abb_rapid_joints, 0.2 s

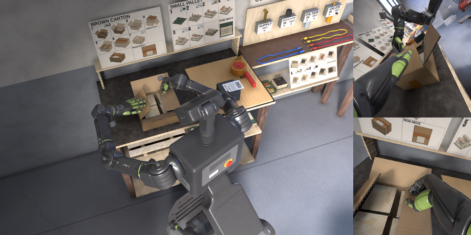R joints 50 30 -38 103 -153 88 -102, 593 -160 134, 23 37 -90, 86 -51 0, 15, tips 17 32 124, 21 62 126, 4 62 125, -12 62 121, -28 65 109. L joints 64 22 -48 55 109 -82 -74, 566 70 106, -2 -38 -93, 9 92 -38, 29, tips 56 -104 75, 26 -140 101, 4 -155 100, -17 -145 98, -40 -123 85. Torso joints 331. Base. Camera -545 515 1481, 53 -35 -77, -61 -79 -6
T_ROB_R: MoveAbsJ [50.0,30.2,-37.9,102.8,-153.2,88.3,-101.9], vmax, fine, tool0;
T_ROB_R: g_MoveTo 14.9;
T_ROB_R: Set_thumb [17.0,31.8,124.1];
T_ROB_R: Set_index [21.0,61.9,125.5];
T_ROB_R: Set_middle [4.1,61.6,125.1];
T_ROB_R: Set_ring [-12.4,61.7,121.2];
T_ROB_R: Set_little [-27.7,64.7,109.2];
T_ROB_L: MoveAbsJ [64.3,22.4,-48.0,55.3,109.0,-81.5,-74.2], vmax, fine, tool0;
T_ROB_L: g_MoveTo 29.2;
T_ROB_L: Set_thumb [55.5,-103.6,74.6];
T_ROB_L: Set_index [26.1,-140.4,100.8];
T_ROB_L: Set_middle [4.4,-155.3,100.1];
T_ROB_L: Set_ring [-17.4,-144.9,97.5];
T_ROB_L: Set_little [-40.2,-122.6,85.4];
Set_torso [331.2];
Set_base [0.0,0.0,0.0];

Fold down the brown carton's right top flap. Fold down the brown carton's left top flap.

T_ROB_R: MoveAbsJ [50.1,29.4,-39.2,101.2,-153.6,87.8,-102.3], vmax, fine, tool0;
T_ROB_R: g_MoveTo 15.2;
T_ROB_R: Set_thumb [15.9,31.8,124.1];
T_ROB_R: Set_index [21.0,62.4,125.4];
T_ROB_R: Set_middle [4.1,61.8,124.5];
T_ROB_R: Set_ring [-12.5,62.7,121.9];
T_ROB_R: Set_little [-27.5,65.4,109.0];
T_ROB_L: MoveAbsJ [62.3,19.2,-48.5,53.6,108.1,-80.2,-77.4], vmax, fine, tool0;
T_ROB_L: g_MoveTo 30.2;
T_ROB_L: Set_thumb [55.8,-104.1,75.2];
T_ROB_L: Set_index [26.5,-143.2,97.1];
T_ROB_L: Set_middle [6.4,-157.3,98.1];
T_ROB_L: Set_ring [-17.9,-144.4,97.9];
